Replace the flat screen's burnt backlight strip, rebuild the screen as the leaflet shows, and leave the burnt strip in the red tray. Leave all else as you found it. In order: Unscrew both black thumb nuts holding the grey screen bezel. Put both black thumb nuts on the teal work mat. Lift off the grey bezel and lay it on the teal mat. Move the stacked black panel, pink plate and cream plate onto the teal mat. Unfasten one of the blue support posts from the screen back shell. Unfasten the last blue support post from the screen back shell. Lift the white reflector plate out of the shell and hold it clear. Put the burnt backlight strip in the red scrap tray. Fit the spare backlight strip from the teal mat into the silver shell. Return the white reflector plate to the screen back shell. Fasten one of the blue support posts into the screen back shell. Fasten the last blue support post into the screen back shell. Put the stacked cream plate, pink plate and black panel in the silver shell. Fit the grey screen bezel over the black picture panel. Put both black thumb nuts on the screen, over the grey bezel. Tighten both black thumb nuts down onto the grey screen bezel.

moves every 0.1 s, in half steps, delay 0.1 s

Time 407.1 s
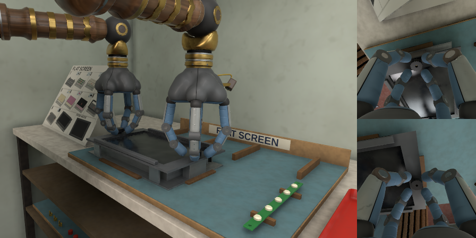C510 R512540387500600500488500401038t500471679i528500679m500529679r472500678e455461300 L457540439501600500524500597038t500529678i529500679m500471679r471500678e369462382

R500500498
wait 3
Rt500505500i495500500m500495500r504500500 Lt500496501i494500500m500505500r504500501
Rt500511500i489500500m500489500r510500500 Lt500490501i489500500m500511500r510500501
R500498498500498498500t500512500i489500500m500488500r511500500 L498498498500498500500t500489500i488500499m500512499r512500500
R500498498500494498500t500503499i496500498m500496498r503500499 L498498498500496500500t500497499i495500498m500505498r505500498
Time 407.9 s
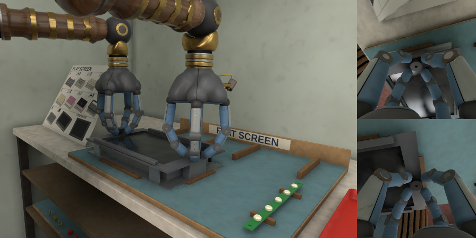C510 R512540387500600500488500401030t500476679i525500679m500525679r475500679e455461300 L457540440501600500523500597031t500525679i525500680m500475679r474500680e370462382

R498500498500490500500t500505496i492500495m500492495r508500495 L498498498500490500500t500496496i490500494m500508495r507500495
R498500498500482500500t500509493i486499491m500486491r514500491 L500498498500482500500t500493494i487500492m500511493r509500493
R498498498500464500500t500512493i483499491m500484491r516500491 L500498500500464500500
R498496498500444500500t500511494 L500496500500444500500t500493497i488499494m500509495r508500496
R498496498500426500500i485499492r515501492 L500496498500424500500t500493496i487499493m501511494r509501495
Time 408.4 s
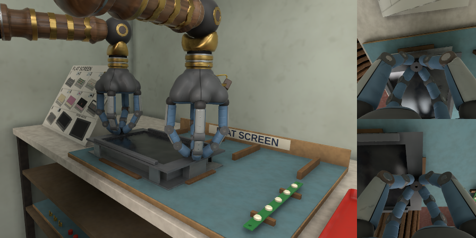C510 R512540387500600500506500400021t500480678i520501678m500520678r479499678e455461300 L457540440500600500506500600021t500521677i521500678m500480678r481500677e370462382

R498496498500412500500m501486492 L500496498500412500500t500491495i484500491m501514492r511501494
R498496498500408500500 L500496498500410500500t500490495i483500491r512500493
R498496498500408500500 L498496498500408500500
R498496498500408500500 L498494498500408500500
R498496498500408500500i485497492m502486492r515502492 L500496498500408500500r512500494
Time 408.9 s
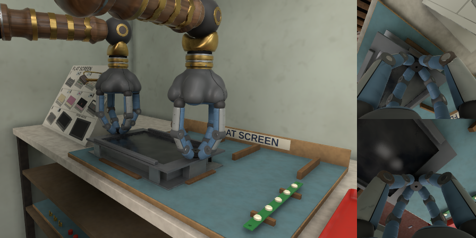C510 R512540387500600500577500437020t500480678i519501678m499520678r479499678e455461300 L457540440500600500431500572020t500521678i520500678m499481677r481500677e370462382

R498496498500408500500 L500496498500408500500
R498496498500406500500 L498494498500408500500
R498496498500406498500 L498496498500408500500
R498496498500408498500 L500496498500408500500i484501491m503514492r513499493
R500496498498408500500 L498496498500408500500
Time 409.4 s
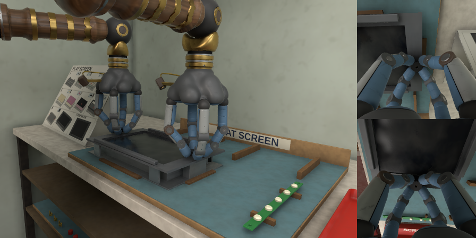C510 R512540387500600501598500522020t500480678i520500678m500520678r480499678e455461300 L457540440500600500400500491020t500520678i520500678m499481677r480501677e370462382

R500498498498408500500 L498496498498408500500
R500496498500408500500 L500496498498408500500
R500496498500408500500 L501496496500410500500
R500498498500408500500 L501496496500410500500
R500496498500408498500 L501496496500408500500
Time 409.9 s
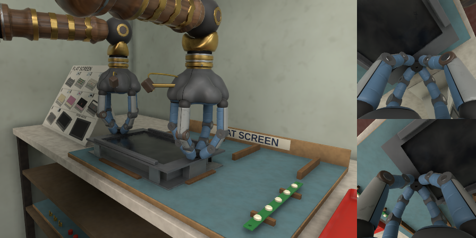C510 R512540387500600500543500590020t500480678i520500678m500520678r480500678e455461300 L457540440500600500445500417020t500520678i520500678m499481677r480500677e370462382

R500496498500408498500 L501496496500408500500
R500498498500408500500 L501496496500408500500
R500498498500408500500 L501496496500408500500
R500496498500408498500i485496491 L501496496500408500500
R500496498500408498500 L501496496500408498500i484502491m504515492
